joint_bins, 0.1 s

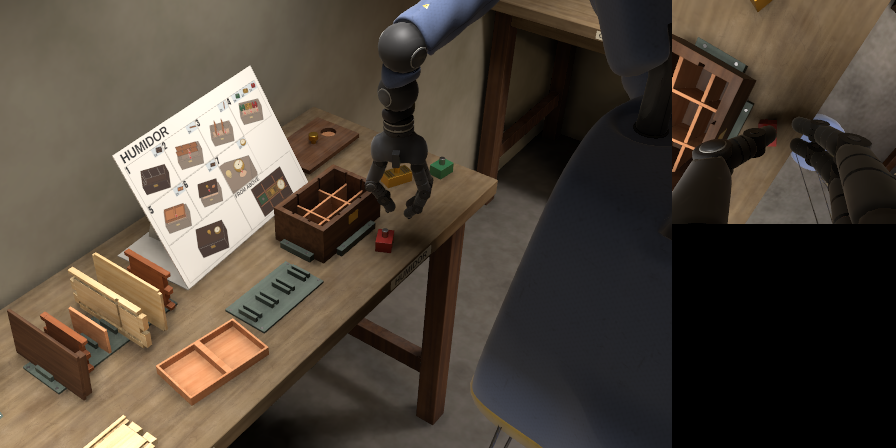R joints 115 35 -123 126 -67 9 -37, 596 -173 91, -5 -3 -100, -83 -55 6, 18, tips 0 -21 176, 15 20 178, -15 19 178. Torso joints 693. Base. Camera -328 948 1175, 55 -56 -62, -71 -70 0

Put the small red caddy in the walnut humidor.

128 125 129 128 130 128 131 30 128 128 128 128 128 128 128 128 128 128 128 128 128
